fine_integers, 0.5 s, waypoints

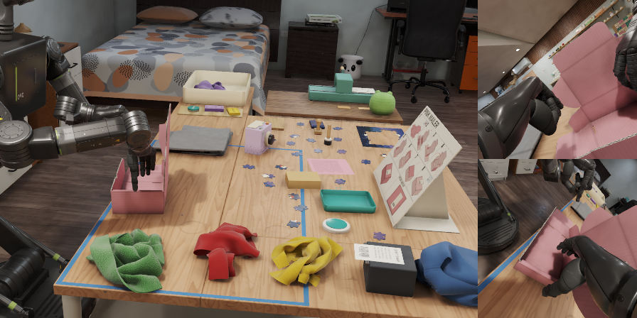R 523 -188 842, 1 0 -100, -23 97 0, 90, tips 15 -6 124, 21 100 125, 4 99 125, -13 100 122, -27 98 106. L 435 17 908, 66 12 -74, -72 -19 -67, 0, tips 21 -44 80, 18 -48 124, 7 -44 75, -10 -40 66, -23 -39 60. Base. Camera 1050 -1658 1523, -14 92 -37, 98 17 4
52284,-18777,84246,-3619,31113,11,8974,1506,-555,12417,2109,9951,12548,377,9887,12511,-1262,9958,12173,-2706,9782,10567,43537,1722,90765,-19709,15561,-6453,0,2089,-4406,8034,1758,-4756,12449,657,-4376,7463,-978,-4006,6642,-2257,-3866,5968,0,0,0

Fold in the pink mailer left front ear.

50713,-14259,84118,-4158,31103,11,9010,1491,-512,12467,2098,9869,12547,371,9907,12510,-1258,9978,12170,-2750,9977,10465,43555,1719,90760,-19708,15560,-6455,0,2068,-4434,7979,1716,-4717,12464,612,-4368,7493,-1010,-3983,6651,-2165,-3801,5990,-15,3,3
